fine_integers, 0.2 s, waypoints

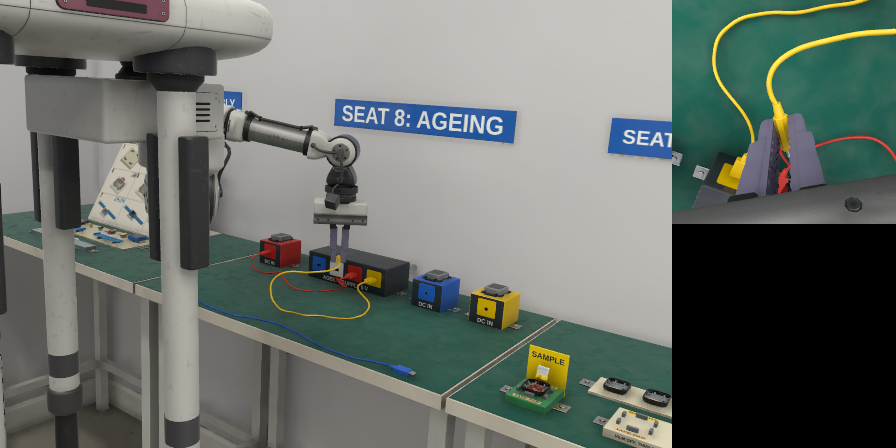R 647 -11 110, 1 -1 -100, -63 78 -1, 10. Base. Camera -433 -840 466, 77 60 -21, 62 -78 5
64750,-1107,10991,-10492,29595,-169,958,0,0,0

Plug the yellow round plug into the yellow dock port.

65443,-6807,10791,-8272,30299,-171,0,-9,0,0
